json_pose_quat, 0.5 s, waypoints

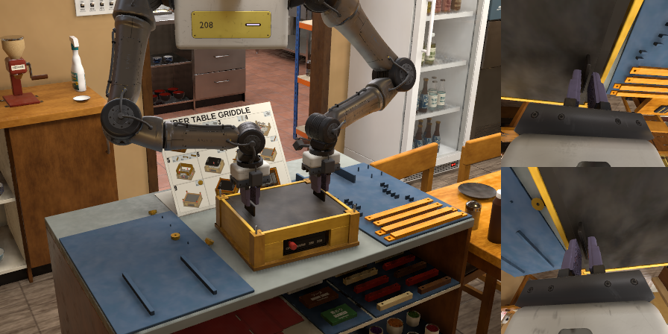R 234 48 142, 0 0 -100, -40 92 0, 15. L 147 246 140, 1 0 -100, -40 91 0, 15. Base. Camera 1704 32 846, -92 1 -38, 1 100 0
{"right": {"position": [0.234, 0.048, 0.142], "rotation": [0.002, -0.204, 0.979, 0.001], "gripper": 0.015}, "left": {"position": [0.147, 0.246, 0.140], "rotation": [0.003, -0.206, 0.979, -0.001], "gripper": 0.015}, "base": [0.000, 0.000, 0.000]}

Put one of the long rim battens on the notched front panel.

{"right": {"position": [0.245, 0.006, 0.214], "rotation": [0.002, -0.204, 0.979, 0.000]}, "left": {"position": [0.147, 0.279, 0.174], "rotation": [0.004, -0.131, 0.991, -0.001], "gripper": 0.028}}
